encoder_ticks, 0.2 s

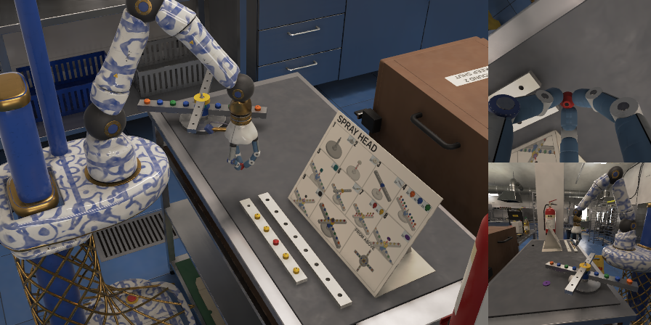R joints -8 20 -33 124 16 40 -66, 404 -131 108, 0 -1 -100, 87 50 0, 11, tips 0 -17 145, 10 6 146, -11 6 146. Torso joints 577. Base. Camera -191 -1420 1206, 34 72 -61, 91 -43 0
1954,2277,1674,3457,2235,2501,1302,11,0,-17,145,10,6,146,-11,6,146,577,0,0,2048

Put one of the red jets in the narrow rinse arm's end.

1864,2255,1679,3452,2208,2528,1422,0,0,-13,143,4,2,143,-4,3,143,577,0,0,2048
